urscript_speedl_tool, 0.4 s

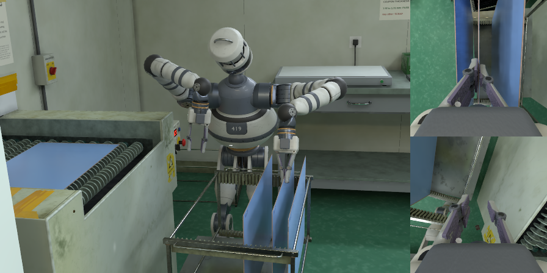R -57 576 1828, -14 99 -7, -98 -15 -10, 39. L 252 644 1637, -9 92 -38, -96 2 26, 1. Camera 686, -1 28 96, 100 4 0

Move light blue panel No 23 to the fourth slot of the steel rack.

speedl(in_tool([0.051, 0.231, 0.014, -0.56, 0.12, -0.27]), a=5) # right
rq_move(203) # right
speedl(in_tool([-0.022, -0.001, 0.048, 0.00, 0.00, 0.00]), a=5) # left
rq_move(255) # left
